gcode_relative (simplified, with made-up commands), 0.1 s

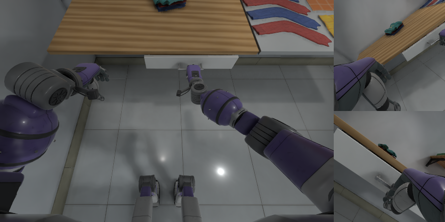R 638 -118 664, 51 0 -86, 86 0 51, 0, tips 15 38 124, 22 48 125, 4 43 122, -12 50 121. L 422 224 862, 9 0 -100, -100 1 -9, 60, tips 15 -9 125, 21 -84 125, 4 -84 125, -12 -85 122. Base. Head 0 66. Camera 153 0 1263, 41 0 -91, 0 -100 0

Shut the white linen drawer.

T1 G91 G1 X1.4 Y0.0 Z0.0 A0.0 B0.0 C0.0 S0.3
T2 G91 G1 X0.0 Y0.0 Z0.0 A0.0 B0.0 C0.0 S60.7
